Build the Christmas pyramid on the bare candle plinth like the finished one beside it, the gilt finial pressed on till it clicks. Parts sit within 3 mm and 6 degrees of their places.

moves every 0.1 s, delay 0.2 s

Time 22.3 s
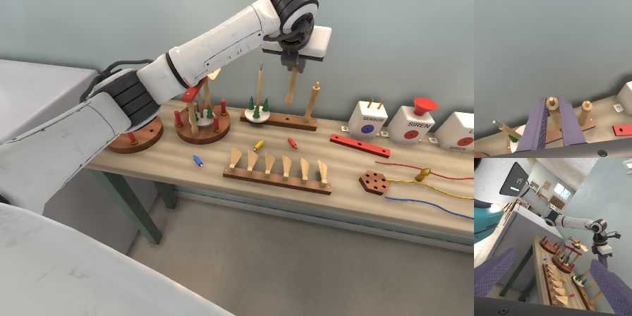C548 R586548258413507548541457581128e608580171 L537561389528569567593499463019e453545323 E524549

L468458495500495501500
L465461495500495500500e482477503
Re500500500 L461465494499495500500e476476502
L458468494499494500500e473478500
L456471495500494500500e469477498
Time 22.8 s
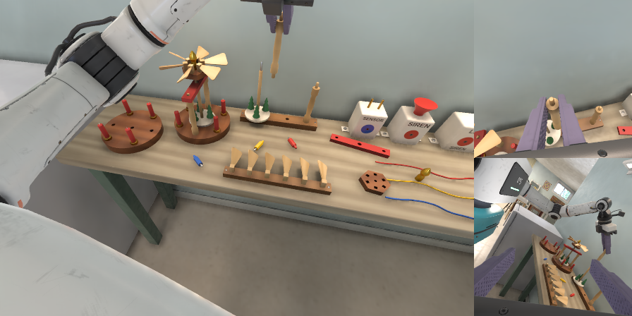C548 R586548258413507548541457581128e608580171 L520538386522568570596499471019e443533325 E524549

L453475496500494501500
L450479496500495501500e465484494
L449483496499495500500e463487492
L448488496499494500500e464494491
L447493497500493500500e462495488
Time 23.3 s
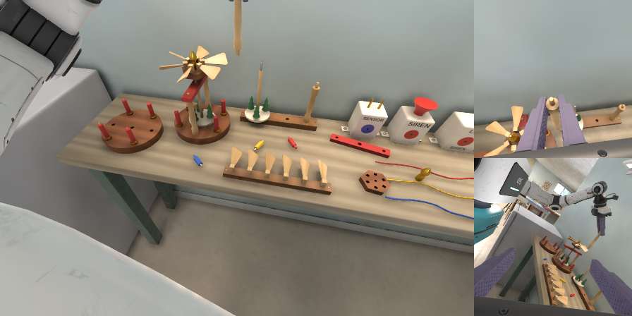C548 R586548258413507548541457581128e608580171 L494524383514568572598500481019e425523322 E524549

L447498498500494501500e460496485
L446502498499494501500e462502484
L447506499499494500500e464507483
L447510499500494500500
L448514499500494500500
